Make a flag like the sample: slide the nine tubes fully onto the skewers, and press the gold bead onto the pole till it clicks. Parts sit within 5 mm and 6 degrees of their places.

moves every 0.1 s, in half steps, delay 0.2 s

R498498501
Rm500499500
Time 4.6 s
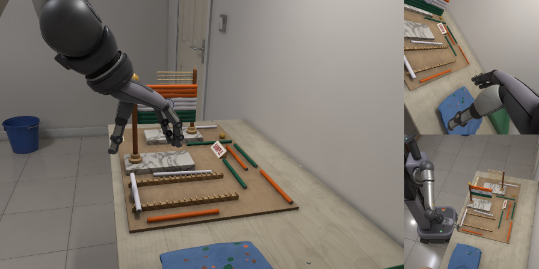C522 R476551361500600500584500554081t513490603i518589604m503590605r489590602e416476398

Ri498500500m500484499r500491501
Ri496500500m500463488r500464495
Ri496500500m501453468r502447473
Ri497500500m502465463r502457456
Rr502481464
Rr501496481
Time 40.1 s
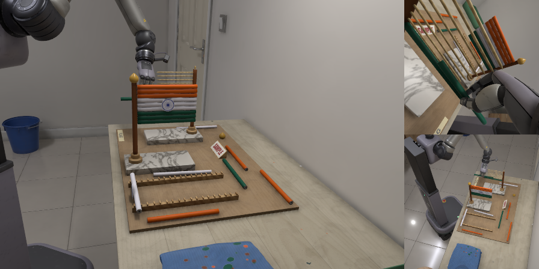C522 R454572503487599496530500405003t513528605i513551606m505537561r491534554e411465517

Rt500495500m500500501r500500501
Rt500497500
Ri500501500
Rr500500501
hold
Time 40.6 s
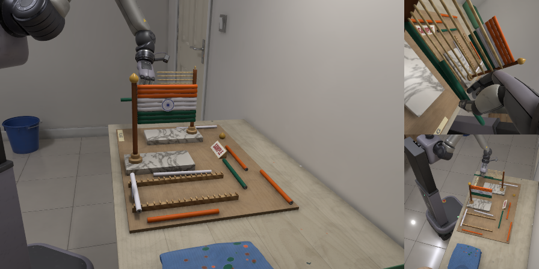C522 R454572503487599496530500405011t512523605i513555606m505537562r491534555e411465517

R478498494
R441498484
R404498474e448474496
R378498465e434470493
R380500469501500497500
R399506478502500495500
R429510496503500492500
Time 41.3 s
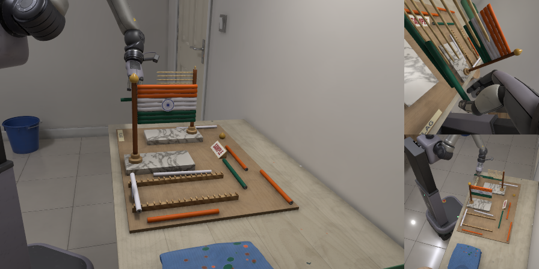C522 R437572498487599496530500405011t512523605i513555606m505537562r491534555e401461516

R460510513504500489500
R500506526503500488500
R543502529504500485500
R580498533504500485500
R602498535503500488500
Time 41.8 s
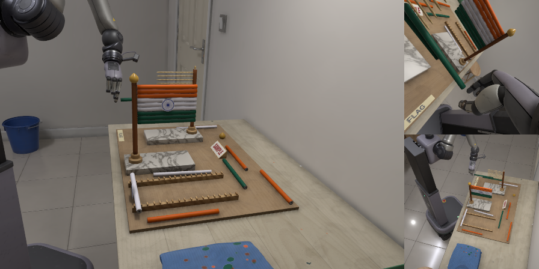C522 R431573500495600498530500405011t512523605i513555606m505537562r491534555e393462518

R598498530e550520509
R575498522e545514503
R547498513501500497500
hold
hold
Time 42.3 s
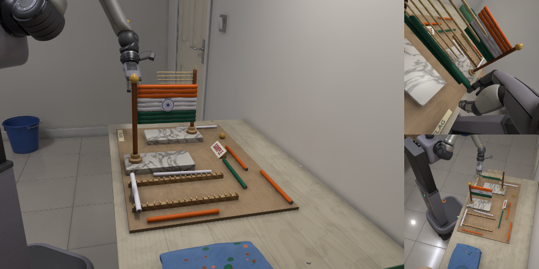C522 R448573506500600500530500405011t512523605i513556606m505537562r491534555e401466520

hold
hold
hold
R496480486499494498500
R498458470498488494500
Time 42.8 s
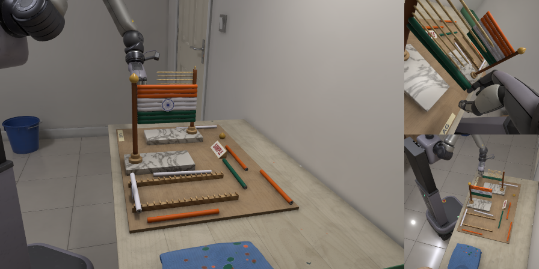C522 R449573506500600500530500405011t512523605i513556606m505537562r491534555e401466520

R518434451496478491500
R541418439495472489500
R566412430494466487500
R582414428496464486500
R590420426496462486500e500468461
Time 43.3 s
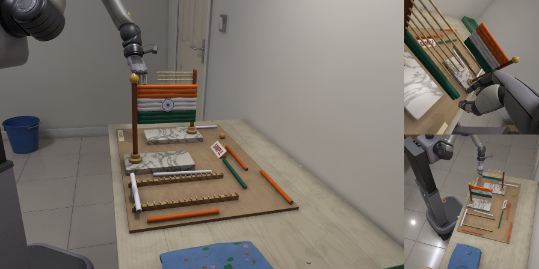C522 R453563499505600499541497409011t512523605i513556606m505537562r491534555e395459515

R595424427498460486500
R598432425500458485500
R604440423502458484500
R608450421504456485500
R612458421504454485500
